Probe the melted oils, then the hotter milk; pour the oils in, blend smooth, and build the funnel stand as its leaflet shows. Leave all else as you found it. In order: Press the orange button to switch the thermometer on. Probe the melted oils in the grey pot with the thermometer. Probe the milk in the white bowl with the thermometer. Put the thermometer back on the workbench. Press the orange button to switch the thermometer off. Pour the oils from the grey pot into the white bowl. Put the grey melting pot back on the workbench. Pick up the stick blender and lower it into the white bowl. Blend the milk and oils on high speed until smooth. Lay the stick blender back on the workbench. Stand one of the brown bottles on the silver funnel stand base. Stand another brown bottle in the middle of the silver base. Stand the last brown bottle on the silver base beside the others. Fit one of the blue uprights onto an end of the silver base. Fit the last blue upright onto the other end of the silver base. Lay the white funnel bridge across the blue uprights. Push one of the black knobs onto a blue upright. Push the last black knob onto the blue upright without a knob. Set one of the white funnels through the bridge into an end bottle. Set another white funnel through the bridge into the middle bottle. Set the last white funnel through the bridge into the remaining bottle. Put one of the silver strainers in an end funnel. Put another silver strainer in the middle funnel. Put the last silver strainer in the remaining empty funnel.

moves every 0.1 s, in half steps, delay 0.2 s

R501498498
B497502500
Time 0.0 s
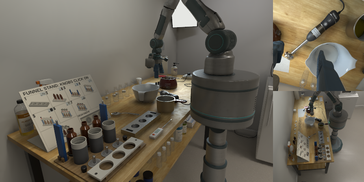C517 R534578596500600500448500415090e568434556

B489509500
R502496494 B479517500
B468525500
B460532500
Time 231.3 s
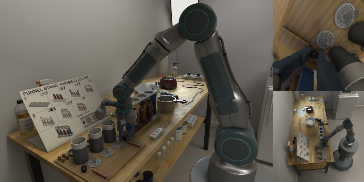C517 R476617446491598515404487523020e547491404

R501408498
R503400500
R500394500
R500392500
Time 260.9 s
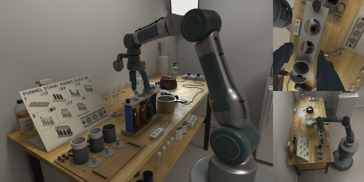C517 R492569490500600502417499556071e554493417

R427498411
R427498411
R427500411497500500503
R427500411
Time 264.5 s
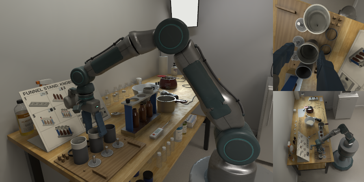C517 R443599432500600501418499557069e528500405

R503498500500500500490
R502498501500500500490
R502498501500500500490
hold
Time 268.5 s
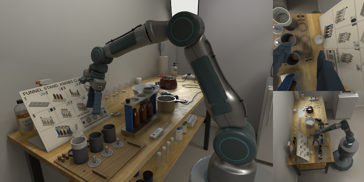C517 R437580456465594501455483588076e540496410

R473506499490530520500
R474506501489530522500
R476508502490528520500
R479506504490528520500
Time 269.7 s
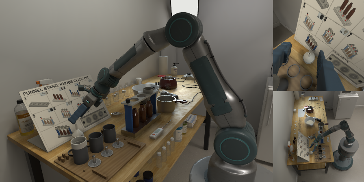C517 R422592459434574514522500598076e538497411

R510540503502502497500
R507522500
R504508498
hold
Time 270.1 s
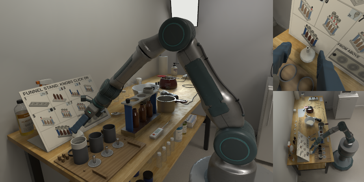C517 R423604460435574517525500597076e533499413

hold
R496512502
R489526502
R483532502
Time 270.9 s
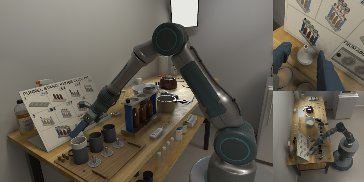C517 R420611461435574517525499597076e527503415

R495514496
hold
hold
hold
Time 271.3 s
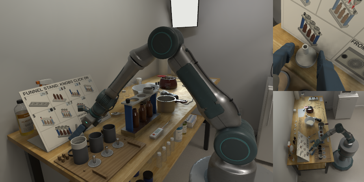C517 R418616461435575517525500597069e524506416

R504498498502500501460
R503498500502500501460
R503498500500500500460
R503498500500500500490
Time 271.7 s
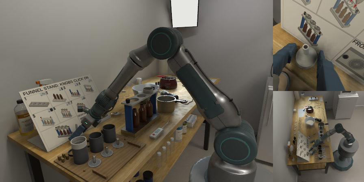C517 R418616460435574517525500597059e524506416

R503498500500500500490
R503498500499500502490
hold
R503500500500500500500
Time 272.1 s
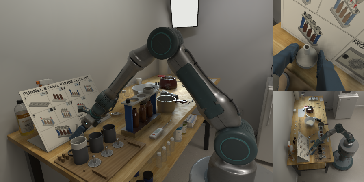C517 R418616460435574517525499597059e524506416

hold
R502498497
hold
hold
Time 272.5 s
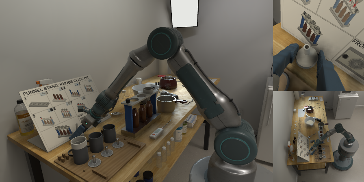C517 R418616461435574517525500597059e524506417

hold
R504484498
R505468496
R506450495499500502500
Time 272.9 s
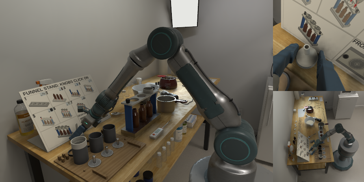C517 R418616460435574517525500597059e524506416

R506436492498498503500
R506416489498496503500
R505398486498496503500
R509390484500496500500
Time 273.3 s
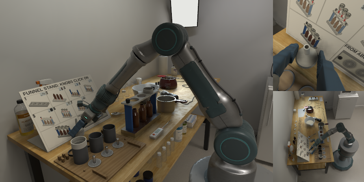C517 R419607459434574516524501597059e529502414

R515398484502494497500
R521424486510486490500
R526456492516478482500
R527482501521476479500
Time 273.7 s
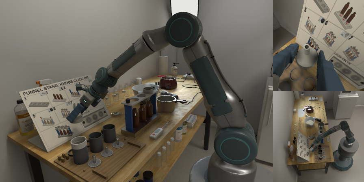C517 R421586456434574514521500598059e539495409

R529494505523476477500
R528500506523476477500
R528502509523478477500
R529508515521478476500
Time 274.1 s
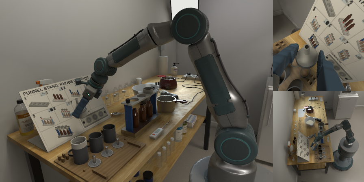C517 R426581456443581515504485599059e542494407

R529508517521478476500
R530506520521478476500
R530506520521478476500
R530506520522478474500
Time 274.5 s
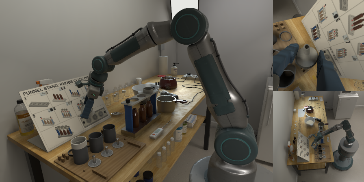C517 R432582459455587519483470594059e542494407

R529506525522478474500
R528504526521478473500
R529504527521480473500
R531500529519480475500
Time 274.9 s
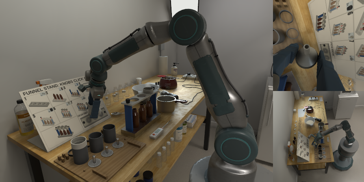C517 R438584464467590527462461584059e540495407

R530498530519480475500
R530496533521480473500
R529496535522480471500
R528494536522480471500
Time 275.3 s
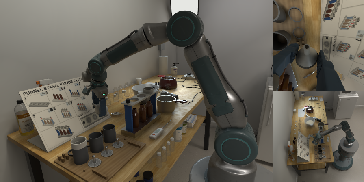C517 R444585470480591536442459571059e538496408

R528490536519482472500
R529488537520484470500
R530486540520484470500
R527486541522484471500
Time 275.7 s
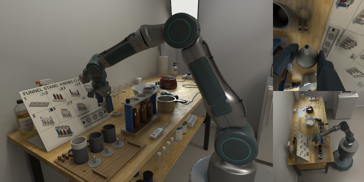C517 R449584478492588547425464555059e536497409

R526484542522484471500
R527482543521486469500
R526480545521486469500
R525482547521486469500
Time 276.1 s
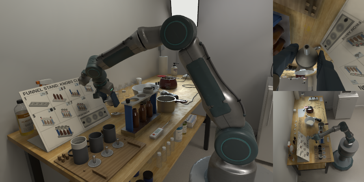C517 R455581486504581559412474541059e533498410

R526488548523488470500
R530510553521490473500
R532536557517492478500
R534566551511494486500
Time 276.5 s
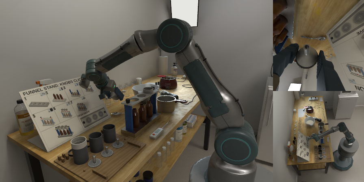C517 R460578496515569571405491529059e530500411

R535588537
R531594521500500500500
R524588511497500500500
R516572502
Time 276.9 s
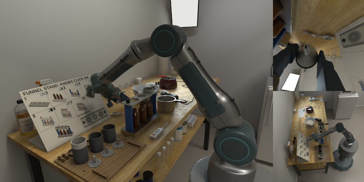C517 R466591507519560577403499525059e526505417

R511556496
R506532492
R504512495
hold
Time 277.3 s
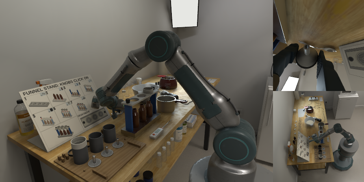C517 R470607509519561577403499525059e522509421

hold
hold
R501510498
R501522498
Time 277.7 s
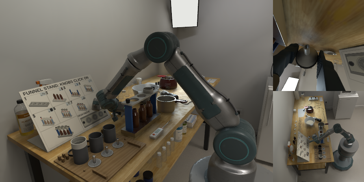C517 R470609508519561577403499525059e522509421

R501528498
R501524498
R502516497
R502510497
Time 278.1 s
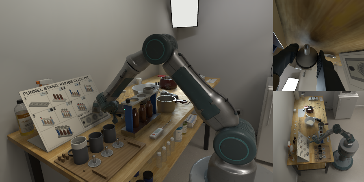C517 R470613508519561577403499525059e520511422

R501504498
hold
hold
R499500502499500502512
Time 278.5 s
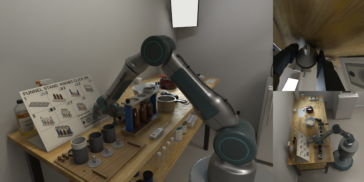C517 R470616508519561577403500525059e518512423

R496500502
hold
R500498500
hold
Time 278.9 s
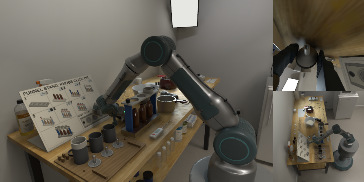C517 R470616508519562576403500525062e518513423

hold
hold
hold
hold
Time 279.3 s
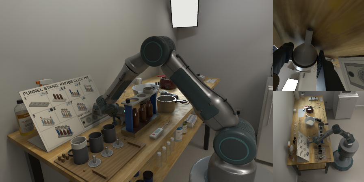C517 R469616508519562576403499525071e518513423

hold
hold
hold
hold
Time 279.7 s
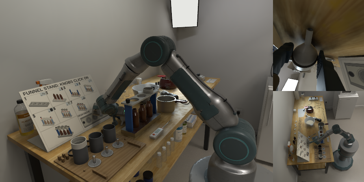C517 R469616508519562576403499525071e518513423

hold
R500472500
R500446500502500501503
R498422499
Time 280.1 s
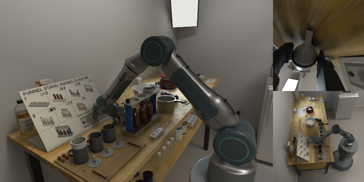C517 R469616508519562576403499525071e518513423

R498410499
R496398502
R500398503498502499500
R512422507487506497500
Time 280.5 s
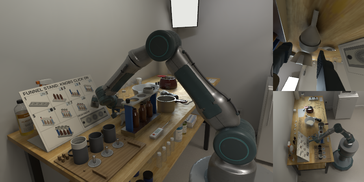C517 R469602508519561577403499524074e524507420

R524452508477510497500
R530482507468512499500
R526498502464512500500
R518508499464508505500
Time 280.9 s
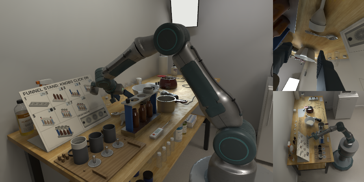C517 R471586509522568570404502528074e530503418

R511510496464504508500
R506508492464502510500
R500508493463500512500
R495506494463500515500
